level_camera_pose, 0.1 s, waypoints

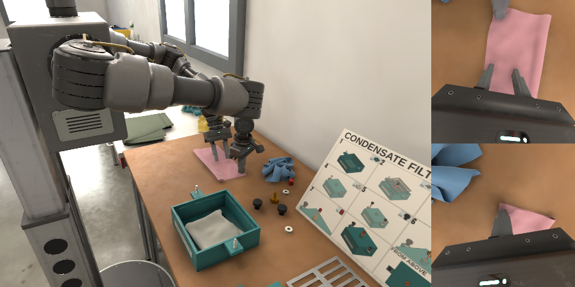R 100 619 903, 0 100 0, -59 0 -80, 0. L 25 617 998, 19 88 -43, -92 0 -40, 40. Base. Camera 1454, 0 48 88, 100 0 0
R525655476500600500441500420000 L506654499519588457408500460040 B500500500

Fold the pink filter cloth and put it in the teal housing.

R527655475500600500441500419000 L506655499518588457408500460040
